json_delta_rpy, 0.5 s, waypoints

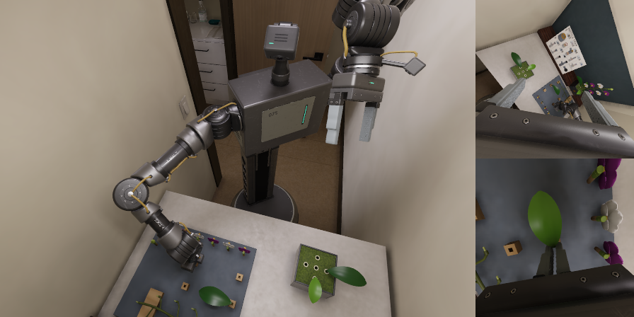R 380 -522 67, -7 -9 -99, -79 61 0, 7. L 459 -58 735, 56 -31 -77, 8 -90 43, 110. Base. Camera 684 -368 1096, -58 16 -80, 35 94 -6

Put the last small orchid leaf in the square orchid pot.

{"right": {"position": {"x": 0.2, "y": -0.3, "z": 7.5}, "grip": 0.00}, "left": {"position": {"x": 0.1, "y": 0.0, "z": 0.0}}}
